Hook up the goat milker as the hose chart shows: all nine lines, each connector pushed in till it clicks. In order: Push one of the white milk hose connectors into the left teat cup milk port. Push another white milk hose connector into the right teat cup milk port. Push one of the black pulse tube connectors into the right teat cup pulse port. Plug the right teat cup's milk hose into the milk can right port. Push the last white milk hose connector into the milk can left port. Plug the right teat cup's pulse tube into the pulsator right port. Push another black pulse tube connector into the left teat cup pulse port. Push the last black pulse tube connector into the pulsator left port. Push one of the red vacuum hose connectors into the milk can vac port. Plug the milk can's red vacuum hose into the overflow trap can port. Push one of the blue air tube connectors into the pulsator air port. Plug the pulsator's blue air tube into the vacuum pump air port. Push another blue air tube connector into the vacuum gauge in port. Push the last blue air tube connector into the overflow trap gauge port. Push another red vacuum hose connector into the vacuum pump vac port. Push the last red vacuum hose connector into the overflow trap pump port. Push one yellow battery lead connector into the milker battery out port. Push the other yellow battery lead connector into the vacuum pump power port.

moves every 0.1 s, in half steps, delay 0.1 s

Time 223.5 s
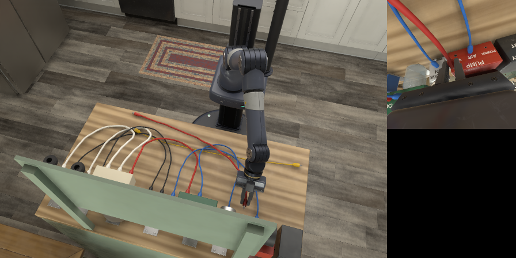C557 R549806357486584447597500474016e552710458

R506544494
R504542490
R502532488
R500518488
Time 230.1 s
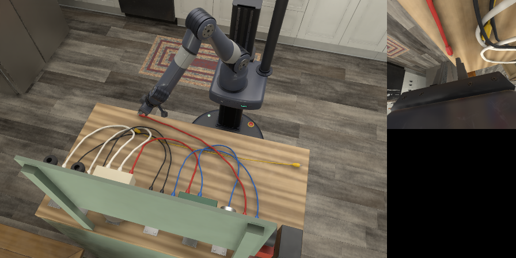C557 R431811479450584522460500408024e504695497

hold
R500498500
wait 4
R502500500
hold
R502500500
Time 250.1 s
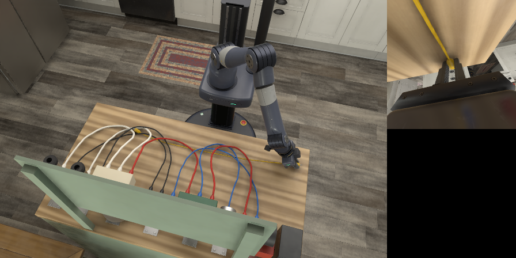C557 R614822409554584492515500599015e560710467

hold
R498472500500502500500
R498442502
R498408504500506500500
R498386504500508500500
R498376504500510500500
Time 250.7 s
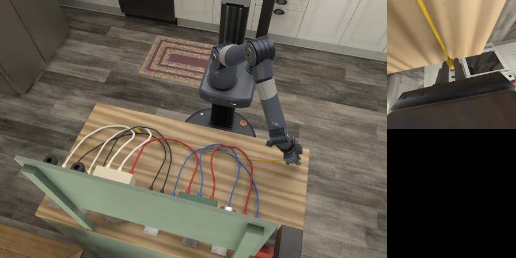C557 R614807408554584490519500598015e557700476

R498376502500512500500
R500374502500514500500
R500374502500514500500
R498374502500512500500
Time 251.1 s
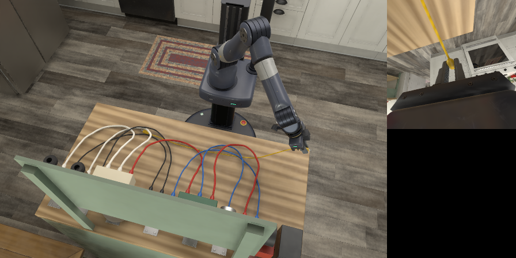C557 R615780408552584485528500596015e553691488

R496372502500512500500
R496374502498514496500
R498374502496514492500
R500374504494512484500
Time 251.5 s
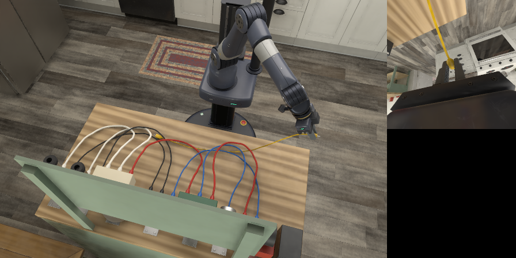C557 R614752408552583478538500593015e549685498

R500374502489512476500
R498370502487514470500
R496370502485514470500
R498368502483514472500
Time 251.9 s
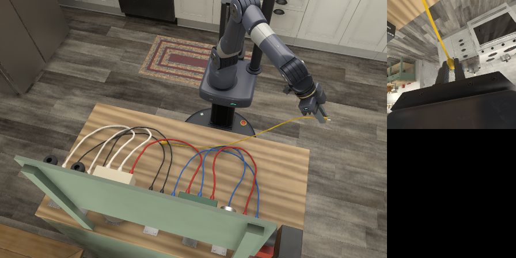C557 R615724408563570466547500588015e544681508

R498370502483512474500
R498366502483514472500
R498368502483514472500
R498368502481514474500
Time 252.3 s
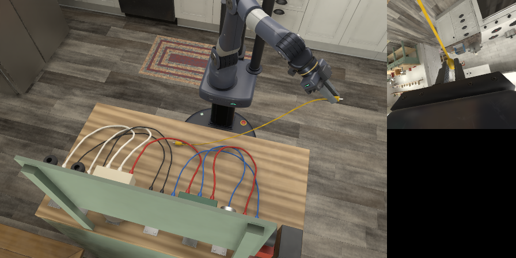C557 R615695408571551452556500583015e540679515

R498368502479514474500
R498370502479514474500
R498368502477514474500
R498368502477514474500
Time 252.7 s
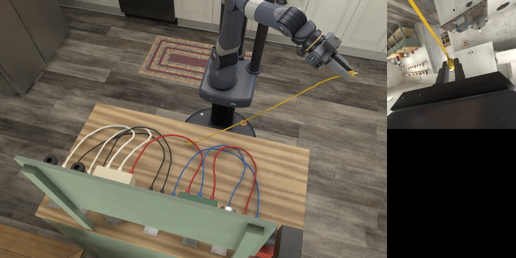C557 R615666408573529438565500576015e540679518

R498370502477514474500
R494368502475514475500
R486374502475514477500
R456388509480514480500
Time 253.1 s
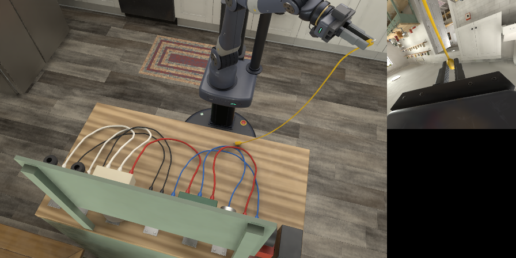C557 R614637409569504428572500569015e542679515

R424408518482514484500
R397444526488514490500
R383478529496514496500
R379494529500514500500
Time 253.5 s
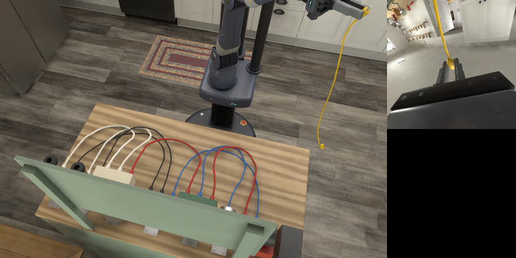C557 R596621412561489421579500561015e536678524

R375500527500514502500
R379502527500514502500
R377500527502514500500
R379500527502514500500
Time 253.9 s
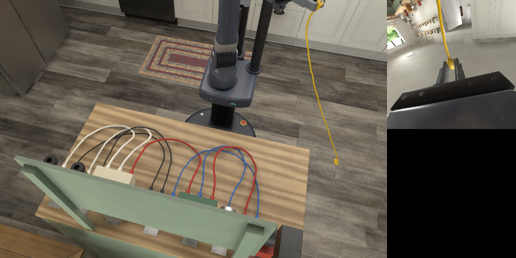C557 R569620418552489416585500553015e534678537

R377502527500514500500
R377502527500514500500
R377500525500516500500
R378500523500514500500
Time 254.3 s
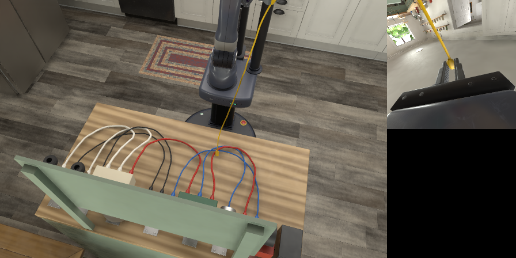C557 R542620425543489411590500544015e538678541

R376500523502514500500
R376500523502514502500
R376502523500514502500
R374504521500514500500
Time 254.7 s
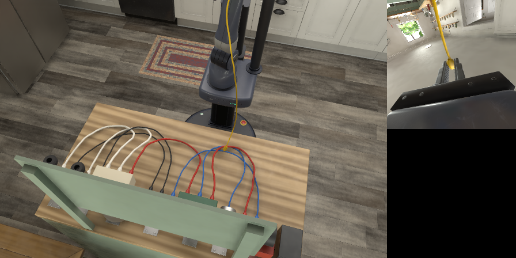C557 R514620430534490406594500534015e538678535

R388512514502514500500
R446540487508514502500
R517570458516514504500
R563582443520514504500
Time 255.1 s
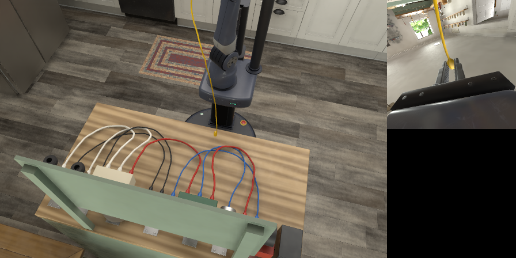C557 R497626430524493403597500524015e538678535

R573582442522514504500
R575582440522514504500
R575580442522514504500
R575582440522514502500
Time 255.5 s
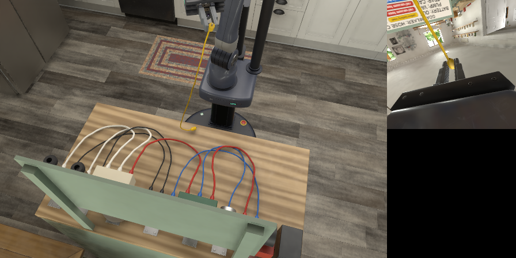C557 R513644417513509401599500513015e539679543

R573584440522514502500
R571588440522514502500
R569590442522512500500
R563592445524512499500
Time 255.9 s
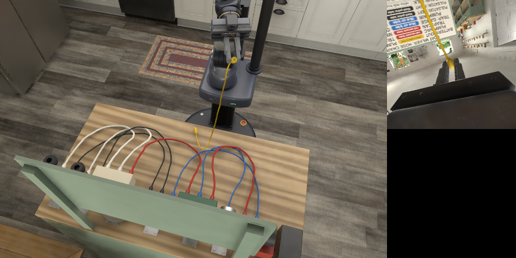C557 R530663404503525403600500503015e534678539

R559592447524514499500
R555594449524514499500
R551596449524514497500
R547598449524514497500
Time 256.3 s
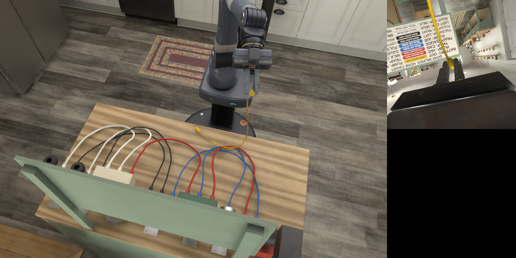C557 R544684392493543410600500493015e535678525

R545602451524512497500
R543606453526512495500
R541606455526512495500
R537608455526512495500
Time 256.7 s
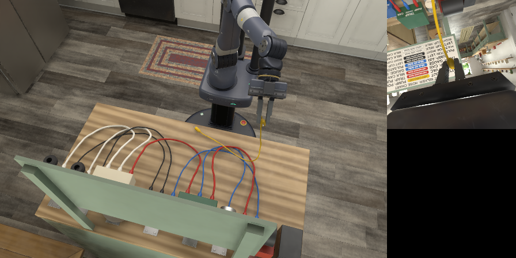C557 R554707381486559421598500483016e541681507

R535604457524512493500
R527586465520510494500
R519558476514506496500
R508528490
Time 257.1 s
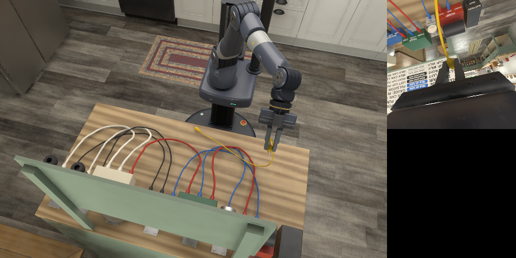C557 R561728372482572433597500474016e546688492

R500508500
hold
hold
hold
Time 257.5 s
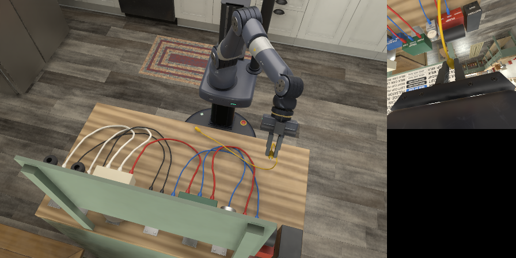C557 R562731372483573434597500474016e546688491

hold
B500504500
B500517500
B500532500
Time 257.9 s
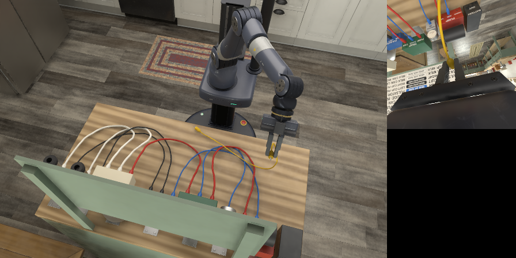C557 R563731371483573434597500474016e549688491

B500541500
B500540500
B500529500
B500513500
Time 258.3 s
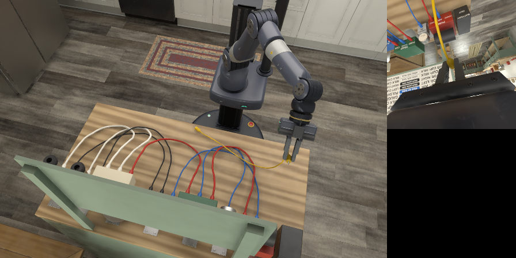C557 R580731367482573434597500474016e565688486

hold
hold
R502500502
hold
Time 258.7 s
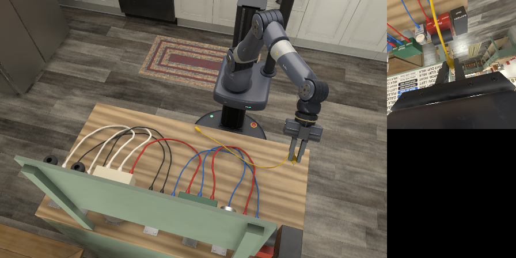C557 R580731367483573434597500474016e565688486

hold
hold
R502522500506500498500
R508552494512500496500
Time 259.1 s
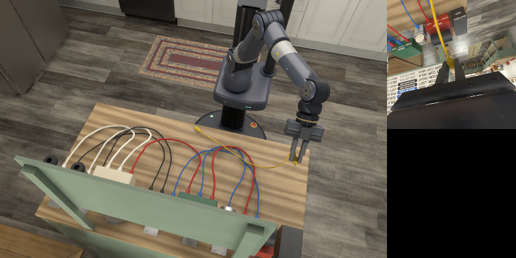C557 R581731367483574435597500474016e566688485

R514582488518500496500
R518600486522500494500
R520610486516500496500
R520610486
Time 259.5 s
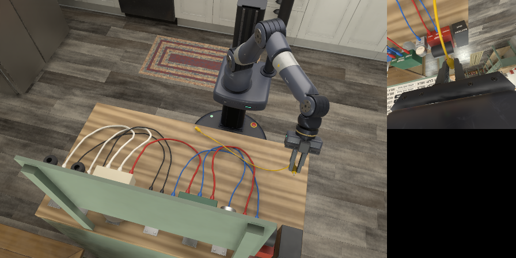C557 R585751363485583446597500474016e569695475

R520608488
R520608486
R520606486
R518606486
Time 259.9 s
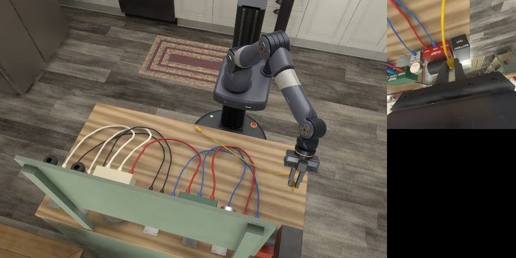C557 R590776360485583447597500474016e573702467

R518608484
R515602476
R505578460
R495548448
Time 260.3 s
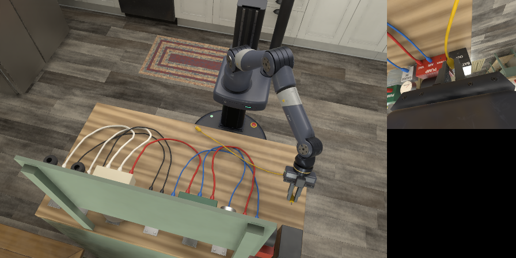C557 R594799355486584447597500474016e577714457

R491522456
R491504470
R494496486
hold
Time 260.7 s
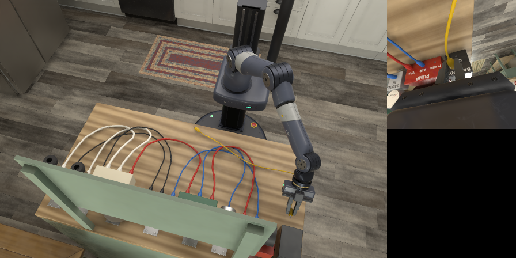C557 R592804346486583447597500474016e576721452

hold
hold
hold
hold
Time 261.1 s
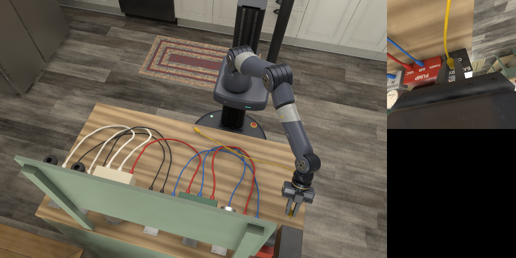C557 R592804346486583447597500474016e576721452

R498498502
hold
hold
R502512502506500498500
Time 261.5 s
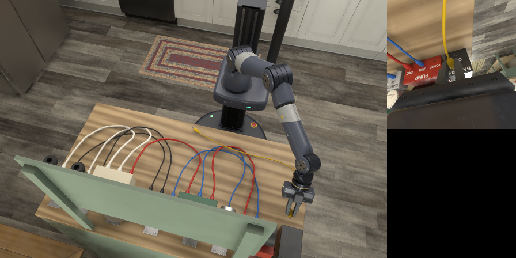C557 R592804346486583447597500474016e576722452

R506530500510500498500
R506542496512500496500
R506546492512500496500
R504542490510500496500
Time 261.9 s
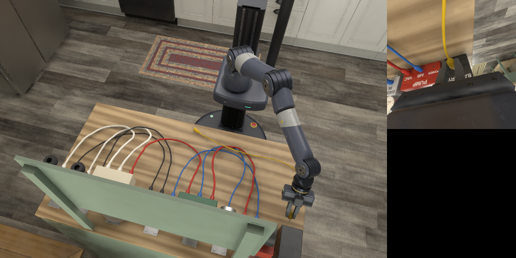C557 R593811345487588453596500474016e577730447

R502532488508500498500
R500516486506498498500
R496508486
R494502488
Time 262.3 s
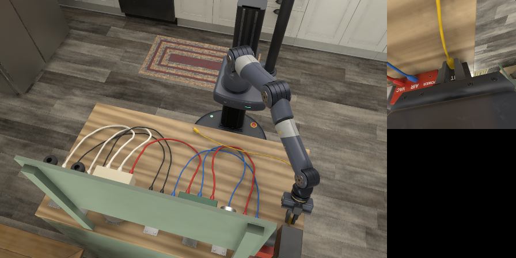C557 R594817341489590458597500475016e577739443

R494498488
R496496486
R496498484
R496498484
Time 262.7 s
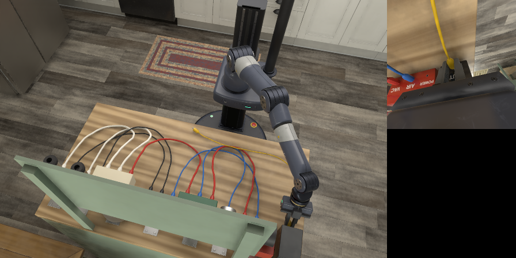C557 R593818338489590458597500475016e576745441

R496496484
R494498482496500500500
R494498480494500500500
R494498484498500500500
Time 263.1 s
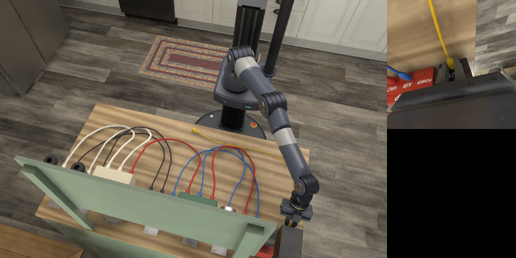C557 R592818336489590459597500474016e576751440

R496496492502500498500
R498496496
R500498498496498500500
R500498500
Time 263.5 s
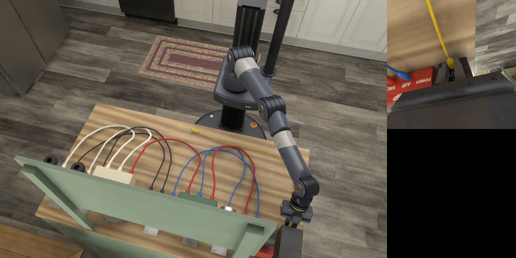C557 R592818335489591460596500474016e576752440

hold
hold
R498498502500500500500
hold
hold
